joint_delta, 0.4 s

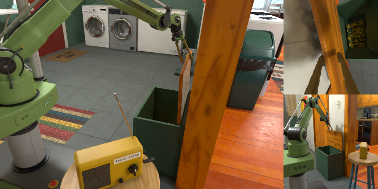R joints -47 50 113 -20 72 -40, 772 666 760, 44 0 -90, -90 0 -44, 44. Torso joints 26. Camera 863 -615 1141, -26 85 -46, 95 31 3

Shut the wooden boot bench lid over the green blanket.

R454454586428480562499
